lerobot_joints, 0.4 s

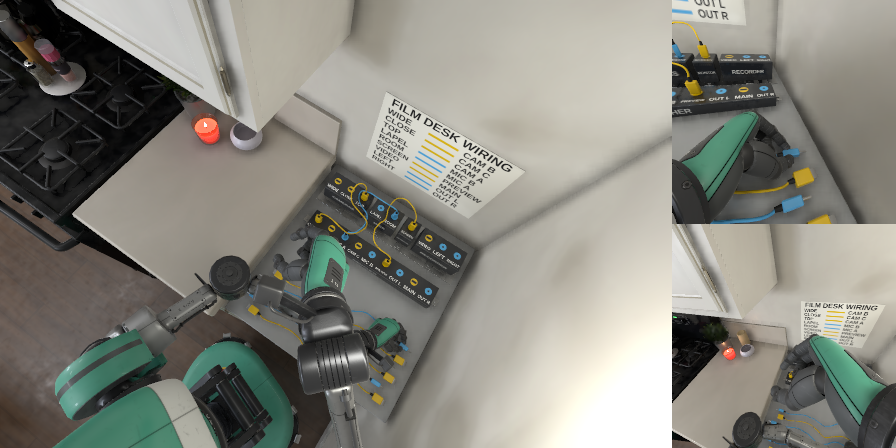R joints 136 7 -56 58 98 -84 62, 475 119 509, -20 64 -74, 95 30 0, 16, tips 15 25 124, 15 69 125, 6 43 74, -10 40 66, -22 39 59. L joints 96 8 -92 81 36 -56 124, 625 -176 19, 20 -63 -75, -95 -31 1, 0, tips 15 -37 124, 16 -57 125, 7 -44 70, -9 -40 62, -21 -40 56. Torso joints 171. Base. Camera 400 -21 1028, 29 23 -93, 77 -63 8
{"right_j1.pos": 136.0, "right_j2.pos": 7.4, "right_j3.pos": -55.7, "right_j4.pos": 57.7, "right_j5.pos": 98.3, "right_j6.pos": -84.3, "right_j7.pos": 62.1, "right_grip.pos": 17, "right_thumb_x.pos": 15.1, "right_thumb_y.pos": 25.1, "right_thumb_z.pos": 124.5, "right_index_x.pos": 15.3, "right_index_y.pos": 68.8, "right_index_z.pos": 125.4, "right_middle_x.pos": 6.5, "right_middle_y.pos": 43.4, "right_middle_z.pos": 74.1, "right_ring_x.pos": -9.7, "right_ring_y.pos": 40.1, "right_ring_z.pos": 66.0, "right_little_x.pos": -21.6, "right_little_y.pos": 39.4, "right_little_z.pos": 59.3, "left_j1.pos": 95.7, "left_j2.pos": 7.7, "left_j3.pos": -92.5, "left_j4.pos": 81.2, "left_j5.pos": 36.0, "left_j6.pos": -56.5, "left_j7.pos": 123.6, "left_grip.pos": 0, "left_thumb_x.pos": 14.6, "left_thumb_y.pos": -37.1, "left_thumb_z.pos": 124.0, "left_index_x.pos": 16.4, "left_index_y.pos": -57.4, "left_index_z.pos": 125.0, "left_middle_x.pos": 6.6, "left_middle_y.pos": -43.7, "left_middle_z.pos": 69.7, "left_ring_x.pos": -9.5, "left_ring_y.pos": -40.1, "left_ring_z.pos": 61.5, "left_little_x.pos": -20.8, "left_little_y.pos": -40.0, "left_little_z.pos": 55.5, "t1.pos": 171.0, "forward.pos": 0.0, "left.pos": 0.0, "turn_left.pos": 0.0}

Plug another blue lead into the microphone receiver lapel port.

{"right_j1.pos": 136.0, "right_j2.pos": 7.4, "right_j3.pos": -55.7, "right_j4.pos": 57.6, "right_j5.pos": 98.3, "right_j6.pos": -84.3, "right_j7.pos": 62.0, "right_grip.pos": 17, "right_thumb_x.pos": 15.1, "right_thumb_y.pos": 25.3, "right_thumb_z.pos": 124.4, "right_index_x.pos": 15.2, "right_index_y.pos": 68.9, "right_index_z.pos": 125.3, "right_middle_x.pos": 6.5, "right_middle_y.pos": 43.3, "right_middle_z.pos": 73.9, "right_ring_x.pos": -9.7, "right_ring_y.pos": 40.2, "right_ring_z.pos": 66.3, "right_little_x.pos": -21.4, "right_little_y.pos": 39.4, "right_little_z.pos": 59.3, "left_j1.pos": 96.8, "left_j2.pos": 7.8, "left_j3.pos": -91.1, "left_j4.pos": 81.6, "left_j5.pos": 37.7, "left_j6.pos": -57.7, "left_j7.pos": 122.1, "left_grip.pos": 0, "left_thumb_x.pos": 18.7, "left_thumb_y.pos": -51.1, "left_thumb_z.pos": 119.0, "left_index_x.pos": 18.4, "left_index_y.pos": -44.5, "left_index_z.pos": 120.1, "left_middle_x.pos": 6.6, "left_middle_y.pos": -43.8, "left_middle_z.pos": 64.8, "left_ring_x.pos": -9.5, "left_ring_y.pos": -40.6, "left_ring_z.pos": 58.1, "left_little_x.pos": -20.9, "left_little_y.pos": -40.3, "left_little_z.pos": 52.9, "t1.pos": 171.1, "forward.pos": 0.1, "left.pos": 0.1, "turn_left.pos": 0.0}
